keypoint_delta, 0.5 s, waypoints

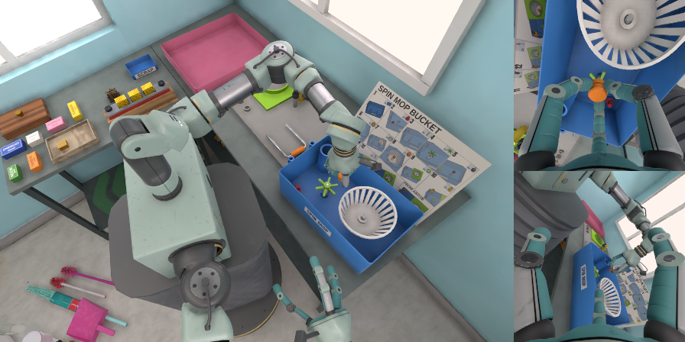R 65 693 128, -33 7 94, 87 -38 33, 142, tips 0 -82 147, 71 41 147, -71 41 147. L 209 796 440, 14 99 -2, -2 -2 -100, 20, tips 0 15 146, 16 -10 146, -17 -10 145. Base. Camera 984, -7 86 51, 100 8 0

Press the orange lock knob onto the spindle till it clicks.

R500500500500500499500500499 L582518403468502501468501510t500472481i466520472m535520472 B500500500
